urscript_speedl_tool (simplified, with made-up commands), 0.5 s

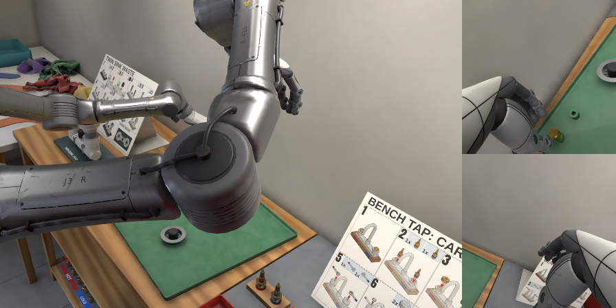R 80 353 769, 0 100 0, 89 0 47, 104, tips 9 -10 133, 25 112 135, 7 113 135, -11 113 131. L -64 748 1274, -1 100 0, -98 -1 -22, 28, tips 15 -29 135, 26 -73 135, 7 -73 135, -11 -44 71. Base. Camera 843, 3 51 86, 100 -5 0

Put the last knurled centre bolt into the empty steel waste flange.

right: speedl(in_tool([0.000, 0.000, 0.000, 0.00, 0.00, 0.00]), a=5)
right: rq_move(0)
right: set_thumb([0.000, 0.000, 0.000])
right: set_index([0.000, 0.000, 0.000])
right: set_middle([0.000, 0.000, 0.000])
right: set_ring([0.000, 0.000, 0.000])
left: speedl(in_tool([-0.001, -0.005, 0.031, 0.00, 0.00, 0.00]), a=5)
left: rq_move(185)
left: set_thumb([0.000, 0.000, 0.000])
left: set_index([0.000, 0.000, 0.000])
left: set_middle([0.000, 0.000, 0.000])
left: set_ring([0.000, 0.000, 0.000])
set_base([0.000, 0.000, 0.000])
